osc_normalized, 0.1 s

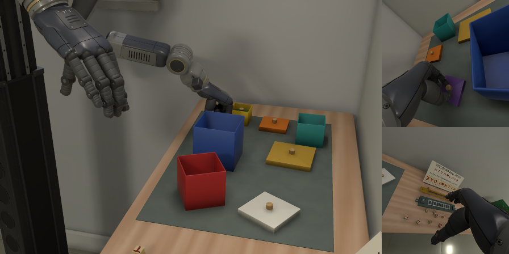R 462 -240 357, 0 0 -100, 100 0 0, 96, tips 15 -12 123, 21 106 124, 4 106 125, -13 107 122, -28 104 102. L 324 376 30, 0 0 -100, -70 -72 0, 6, tips 15 -30 124, 16 -59 126, 6 -44 75, -10 -40 66, -22 -39 59. Base. Camera 966 -708 625, -51 74 -43, 82 57 0

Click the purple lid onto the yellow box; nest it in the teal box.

[0.000, 0.000, 0.000, 0.000, 0.000, 0.000, -1.00, 0.000, 0.000, 0.000, 0.000, 0.000, 0.000, 0.000, 0.000, 0.000, 0.000, 0.000, 0.000, 0.000, 0.000, 0.000, 0.000, 0.000, 0.000, 0.000, 0.000, 0.000, 1.00, 0.006, -0.032, -0.006, 0.004, 0.016, -0.007, 0.000, 0.001, -0.013, 0.000, 0.000, -0.007, 0.000, 0.000, 0.000, 0.000, 0.000, 0.000]
